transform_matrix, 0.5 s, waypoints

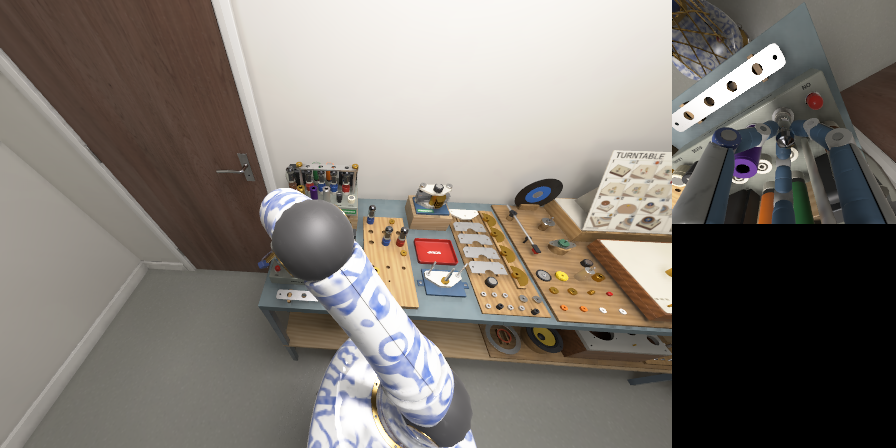R 419 331 962, 3 2 -100, 88 48 4, 14, tips 0 -15 146, 15 9 147, -11 5 146. Base. Head 3 48. Camera 19 155 1613, 67 4 -74, 5 -100 0
matrix: -0.478 0.878 0.029 0.419 0.878 0.477 0.022 0.331 0.005 0.036 -0.999 0.962; gripper: 0.014; thumb: 0.000 -0.015 0.146; index: 0.015 0.009 0.147; middle: -0.011 0.005 0.146
base: 0.000 0.000 0.000
head: 0.055 0.837

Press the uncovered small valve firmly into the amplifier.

matrix: -0.478 0.878 0.030 0.419 0.878 0.477 0.022 0.331 0.005 0.037 -0.999 0.951; gripper: 0.000; thumb: 0.000 0.005 0.135; index: -0.012 -0.009 0.128; middle: 0.012 -0.007 0.128
